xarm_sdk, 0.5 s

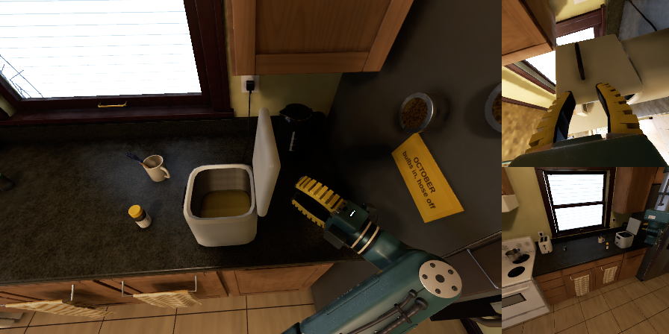R 416 273 332, -41 91 -1, 1 0 -100, 40. Base. Camera 227 73 702, 23 61 -75, 94 -35 0
arm.set_servo_cartesian([415.9, 273.3, 331.9, -90.5, -0.6, 24.2])
arm.set_gripper_position(369)
base.move(0.0, 0.0, 0.0)

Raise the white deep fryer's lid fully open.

finish()
